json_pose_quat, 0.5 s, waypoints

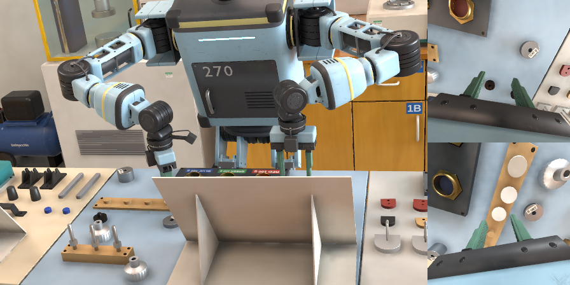R 458 -127 66, 0 0 -100, 84 54 0, 50. L 447 229 111, 0 -1 -100, 0 100 -1, 58. Base. Camera 1873 500 862, -87 -29 -41, -27 96 -12
{"right": {"position": [0.458, -0.127, 0.066], "rotation": [0.002, -0.479, -0.878, 0.000], "gripper": 0.050}, "left": {"position": [0.447, 0.229, 0.111], "rotation": [0.001, 0.000, 1.000, -0.004], "gripper": 0.058}, "base": [0.000, 0.000, 0.000]}

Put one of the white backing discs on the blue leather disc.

{"right": {"position": [0.458, -0.127, 0.029], "rotation": [0.001, -0.480, -0.877, -0.001]}, "left": {"position": [0.447, 0.229, 0.110]}}
